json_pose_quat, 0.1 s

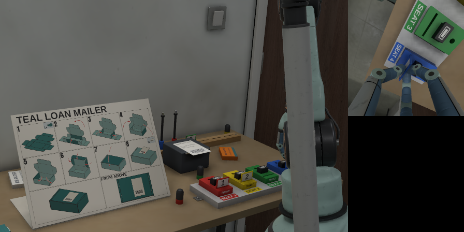R 108 -365 81, -5 3 -100, 90 -43 -6, 0, tips 0 -9 147, 6 5 146, -5 5 146. Base. Camera -342 1221 702, 47 -83 -30, -86 -50 5
{"arm": {"position": [0.108, -0.365, 0.081], "rotation": [0.028, -0.844, -0.535, 0.012], "gripper": 0.000, "thumb": [0.000, -0.009, 0.147], "index": [0.006, 0.005, 0.146], "middle": [-0.005, 0.005, 0.146]}, "base": [0.000, 0.000, 0.000]}

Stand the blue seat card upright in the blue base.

{"arm": {"position": [0.108, -0.364, 0.078], "gripper": 0.009, "thumb": [0.000, 0.007, 0.138], "index": [-0.013, -0.007, 0.132], "middle": [0.013, -0.007, 0.132]}}
